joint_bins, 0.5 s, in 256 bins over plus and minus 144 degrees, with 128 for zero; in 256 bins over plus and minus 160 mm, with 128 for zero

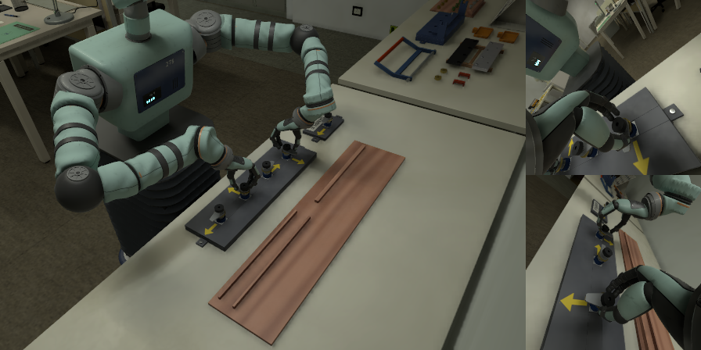R joints 78 58 -74 125 73 -62 53, 434 -53 54, 0 -2 -100, 56 83 -2, 25, tips 13 21 105, 20 58 106, 5 58 105. L joints 83 53 -75 92 157 -114 -73, 438 160 52, 0 0 -100, 97 25 0, 34, tips 13 -16 104, 20 -62 105, 5 -63 105. Torso joints 181. Base. Camera 991 -681 795, -47 60 -65, 81 58 -5

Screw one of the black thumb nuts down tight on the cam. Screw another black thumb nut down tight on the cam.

130 129 126 123 142 135 100 8 129 140 124 127 123 127 128 123 125 128 128 128 128 128 128 128 108 128 128 128 128 128 128 128 128 128 128 128 128 128
